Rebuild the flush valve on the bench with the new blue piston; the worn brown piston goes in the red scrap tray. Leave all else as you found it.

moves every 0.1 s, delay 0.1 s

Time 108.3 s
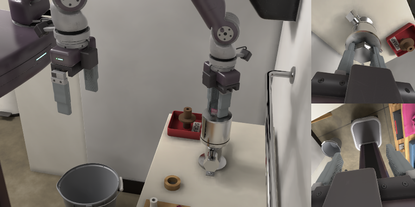C532 R460613435501600500460500408094e423498423 L542648478500600500454500589036e495539485

L499494499
L499489499
L499483499
L499478500500498500500
L496473500500494500500
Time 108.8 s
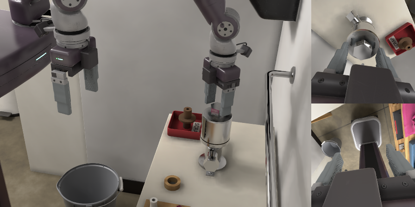C532 R460613435501600500460500408094e423498423 L542644478500600500454500589060e494536486

L491469501500489500534
L483471503500485500500
L477476505500482501500
L475483505500481501500
L475489505500481501500
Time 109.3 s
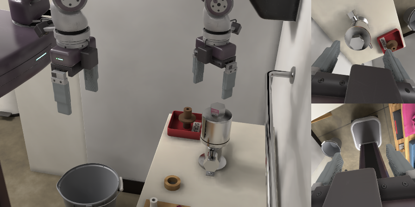C532 R460613435501600500460500408094e424498423 L535629479500600500433500574094e486521487

L478494504500481501500
L482496504500481500500
L486497503500485500500
L490497502500490501500
L495498500500495501500
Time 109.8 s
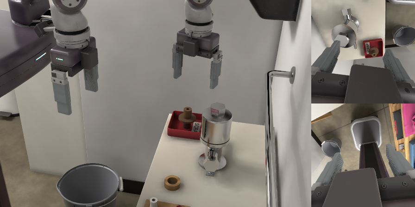C532 R460613435501600500460500408094e424499423 L526626481501600500414501551094e481516489

hold
hold
hold
L498499500
hold
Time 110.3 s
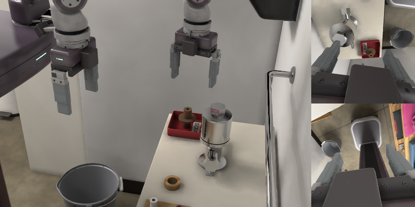C532 R460613435501600500460500408094e424499423 L525626481500600500412500547094e481516489

hold
hold
hold
hold
hold
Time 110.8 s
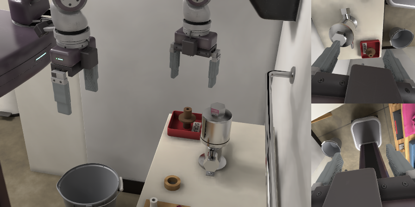C532 R460613435501600500460500408094e424499423 L525626481500600500412500547094e481516489

hold
hold
hold
hold
hold
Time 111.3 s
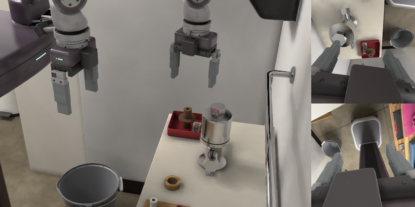C532 R460613435501600500460500408094e424499423 L525626481500600500412500547094e481516489

done
